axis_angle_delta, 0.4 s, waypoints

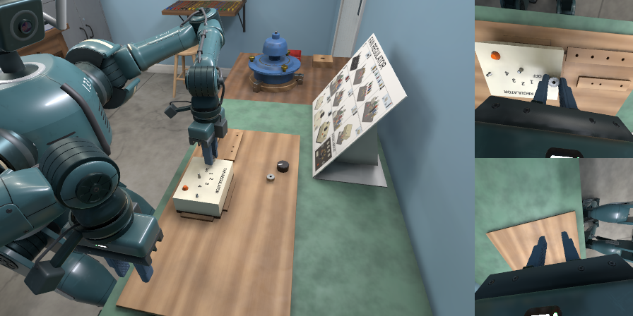R 351 -247 142, 0 0 -100, -100 2 0, 30. L 371 102 83, 0 -1 -100, 15 99 -1, 20. Base. Camera 560 -424 548, -17 74 -65, 98 20 -3

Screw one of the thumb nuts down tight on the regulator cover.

right position: 0.0 0.0 0.0
left position: 0.0 0.1 0.0; rotation: 0.00 -0.02 -1.00 55.8; gripper: 1.7
base: 0.0 0.0 0.0
